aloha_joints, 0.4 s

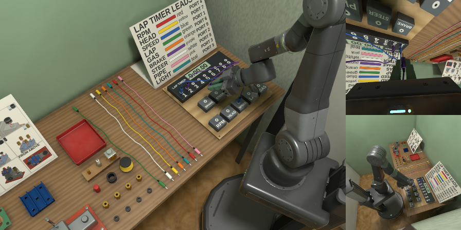R joints 44 27 117 88 35 -130, 419 -174 157, 74 8 -67, -15 99 -5, 11. Torso joints 497. Base. Camera 235 557 1042, 24 -50 -83, -89 -45 1
[0.768, 0.466, 2.036, 1.541, 0.603, -2.276, 0.10, 0.497, 0.000, 0.000, 0.000]

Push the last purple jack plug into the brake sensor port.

[0.757, 0.663, 1.977, 1.593, 0.580, -2.367, 0.00, 0.497, 0.000, 0.000, 0.000]
